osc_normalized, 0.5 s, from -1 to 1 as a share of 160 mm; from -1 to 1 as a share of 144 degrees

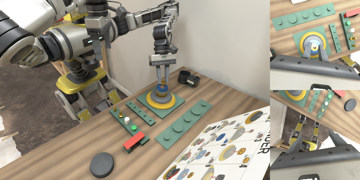R 230 -52 1071, 0 0 -100, 50 -87 0, 92. L 395 131 905, 33 -28 -90, -65 -76 0, 24. Base. Camera 639 -371 1289, -50 60 -63, 78 63 -1

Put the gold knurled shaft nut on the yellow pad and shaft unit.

[0.000, 0.000, 0.000, 0.000, 0.000, 0.000, -0.67, -0.003, -0.005, -0.081, 0.000, 0.000, 0.000, 0.64, 0.000, 0.000, 0.000]
